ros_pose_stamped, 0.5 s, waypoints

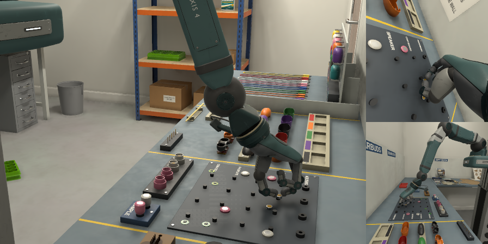R 563 340 813, 16 -13 -98, 66 76 0, 1, tips 18 34 107, 19 56 108, 6 44 66. Camera 861 -394 1227, -56 77 -32, 81 59 1
pose: {position: {x: 0.5634, y: 0.3400, z: 0.8126}, orientation: {x: 0.348, y: 0.932, z: -0.035, w: 0.098}}
gripper: {position: 0.0007}
thumb: {thumb_x: 0.0180, thumb_y: 0.0340, thumb_z: 0.1065}
index: {index_x: 0.0191, index_y: 0.0555, index_z: 0.1082}
middle: {middle_x: 0.0063, middle_y: 0.0439, middle_z: 0.0663}

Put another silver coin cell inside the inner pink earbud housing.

pose: {position: {x: 0.4955, y: 0.3214, z: 0.8443}, orientation: {x: 0.329, y: 0.939, z: -0.036, w: 0.098}}
gripper: {position: 0.0004}
thumb: {thumb_x: 0.0188, thumb_y: 0.0400, thumb_z: 0.1032}
index: {index_x: 0.0200, index_y: 0.0498, index_z: 0.1049}
middle: {middle_x: 0.0063, middle_y: 0.0449, middle_z: 0.0628}
